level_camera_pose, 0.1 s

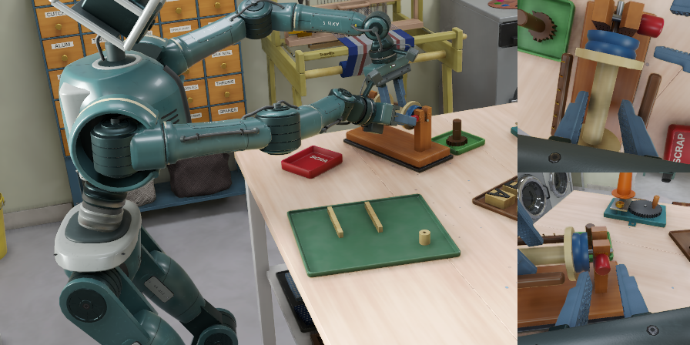R 292 728 1793, 80 42 43, 55 -23 -80, 29. L 283 725 1893, 18 98 -7, -82 11 -57, 36. Base. Camera 854, -4 42 91, 100 8 0
R573682698580542543555477420029 L571681723518598493418511443036 B500500500

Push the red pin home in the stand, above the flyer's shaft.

R568679695580542543555477420049 L569673724518598493418511443055
